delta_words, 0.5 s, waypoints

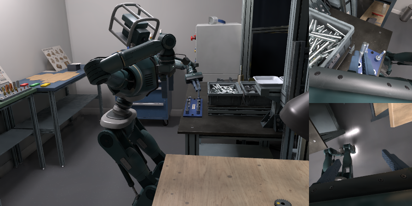R 44 312 1135, 0 100 0, -27 0 -96, 110. L 259 462 1707, 18 60 -78, -98 10 -15, 10. Base. Camera 1410, -1 30 95, 100 4 0

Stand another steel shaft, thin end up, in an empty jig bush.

R right 0 L left 2 down 55 tipnear 10 ccw 4 tipleft 5 close 10 B500500500
